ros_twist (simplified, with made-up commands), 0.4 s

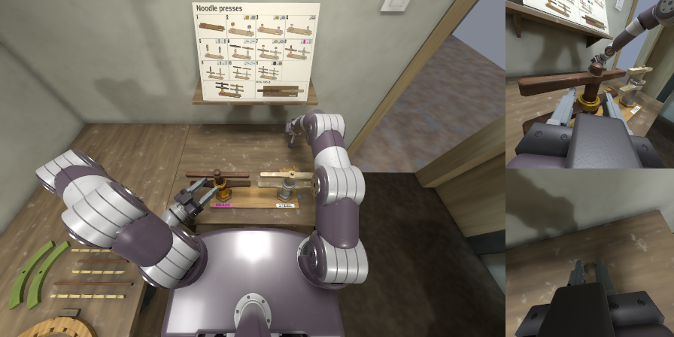R 712 -212 66, 64 -5 -76, -8 -100 0, 23. L 318 165 165, 75 -66 -3, -66 -75 1, 52. Base. Head 0 57. Camera 13 1 755, 54 0 -84, 0 -100 0

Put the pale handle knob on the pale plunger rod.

right_twist: {linear: {x: -0.134, y: -0.004, z: 0.058}, angular: {x: -0.01, y: -0.02, z: -0.25}}
right_gripper: {position: 0.013}
left_twist: {linear: {x: 0.000, y: 0.000, z: 0.000}, angular: {x: 0.00, y: 0.00, z: 0.00}}
left_gripper: {position: 0.052}
cmd_vel: {linear: {x: 0.000, y: 0.000}, angular: {z: 0.000}}
head: {pan: 0.00, tilt: 0.00}
